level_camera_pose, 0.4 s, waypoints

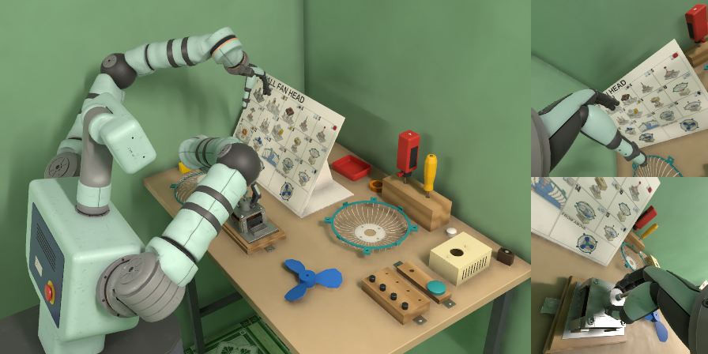R -97 917 1317, 6 100 -1, 100 -6 3, 20, tips 13 23 104, 20 56 106, 5 54 105. L -59 695 1482, 0 100 0, -61 0 -79, 81, tips 13 10 103, 18 -89 104, 3 -90 105. Base. Camera 1006, -3 54 84, 100 5 0
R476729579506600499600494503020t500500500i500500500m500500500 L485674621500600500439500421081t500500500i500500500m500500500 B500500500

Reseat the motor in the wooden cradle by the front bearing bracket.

R476729579503600500600497503005t503529488i498482493m499487494 L485674620500600500439500421081
